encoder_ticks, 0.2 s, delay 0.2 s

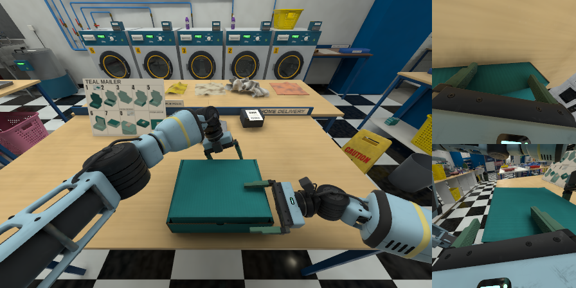R joints 70 64 -74 120 -25 32 -107, 378 -100 108, 2 99 -14, 99 0 12, 110. L joints 102 -3 -78 37 -80 84 -147, 589 -48 55, -24 -39 -89, -2 -91 41, 110. Torso joints 419. Base. Head 0 42. Camera 191 0 513, 74 0 -67, 0 -100 0
2848,2776,1203,3412,1763,2416,827,110,3214,2012,1160,2467,1133,3005,373,110,419,0,0,2048,2047,2526

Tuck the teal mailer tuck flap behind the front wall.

2857,2775,1184,3414,1737,2398,849,110,3214,2012,1160,2467,1133,3006,373,110,419,0,0,2048,2047,2526
